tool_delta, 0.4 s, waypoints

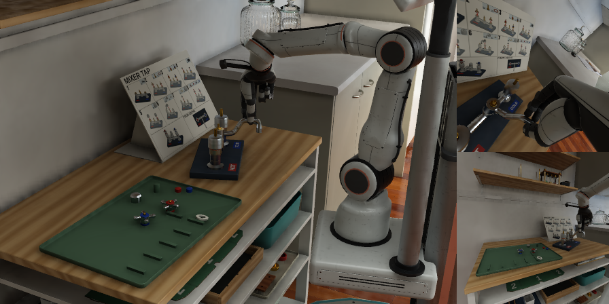R 78 700 1903, 1 100 -1, -5 1 100, 11, tips 21 47 177, 33 80 179, 9 80 177, -14 59 84, -31 57 76. Base. Camera 857, 1 40 92, 100 -1 0

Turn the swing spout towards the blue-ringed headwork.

R504527500500501469489t501506498i499496499m500498499r500500500l501500501 B500500500
